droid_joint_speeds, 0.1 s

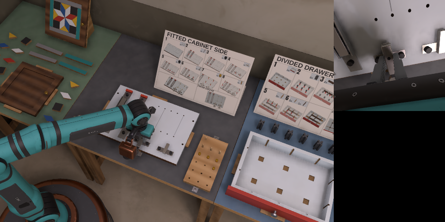R joints 50 -4 112 0 72 141, 404 -415 47, 0 0 -100, -20 -98 0, 18. Camera -249 -678 1425, 51 11 -85, 21 -98 -1

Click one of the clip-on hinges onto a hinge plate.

[0.00, 0.00, 0.01, 0.00, -0.01, 0.00, 1.00]
